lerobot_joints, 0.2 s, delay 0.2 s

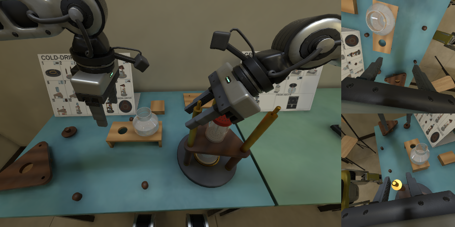R joints 117 56 -106 132 -61 45 -20, 320 -47 280, 2 67 -74, 100 -4 0, 38. L joints 111 41 -95 118 -74 100 -14, 358 163 263, 0 17 -98, -100 -1 0, 74. Torso joints 341. Base. Head 0 46. Camera 121 0 495, 69 0 -72, 0 -100 0
{"right_j1.pos": 117.1, "right_j2.pos": 55.7, "right_j3.pos": -105.6, "right_j4.pos": 132.2, "right_j5.pos": -60.6, "right_j6.pos": 45.0, "right_j7.pos": -20.0, "right_grip.pos": 35, "left_j1.pos": 111.5, "left_j2.pos": 41.0, "left_j3.pos": -95.1, "left_j4.pos": 118.0, "left_j5.pos": -73.9, "left_j6.pos": 100.2, "left_j7.pos": -13.6, "left_grip.pos": 67, "t1.pos": 340.9, "forward.pos": 0.0, "left.pos": 0.0, "turn_left.pos": 0.0, "pan.pos": 0.0, "tilt.pos": 46.0}

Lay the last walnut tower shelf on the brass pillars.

{"right_j1.pos": 120.4, "right_j2.pos": 55.4, "right_j3.pos": -105.1, "right_j4.pos": 131.2, "right_j5.pos": -56.7, "right_j6.pos": 46.6, "right_j7.pos": -20.6, "right_grip.pos": 35, "left_j1.pos": 111.0, "left_j2.pos": 45.1, "left_j3.pos": -95.3, "left_j4.pos": 120.4, "left_j5.pos": -74.7, "left_j6.pos": 99.8, "left_j7.pos": -14.5, "left_grip.pos": 65, "t1.pos": 341.4, "forward.pos": 0.0, "left.pos": 0.0, "turn_left.pos": 0.0, "pan.pos": 0.0, "tilt.pos": 46.1}
